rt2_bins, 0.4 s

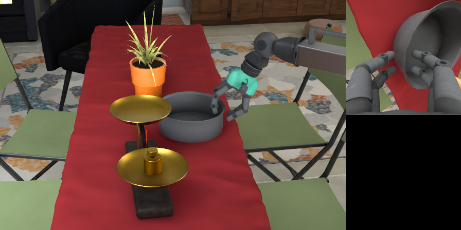R 716 576 64, 19 41 -89, 38 81 46, 32, tips 18 -24 147, 18 24 147, -18 24 147, -18 -24 147. Camera -633 1183 800, 85 -28 -45, -31 -95 1

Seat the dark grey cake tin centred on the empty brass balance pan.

0 128 127 118 128 128 128 190 128 128 128 128 128 128 128 128 128 128 128 128
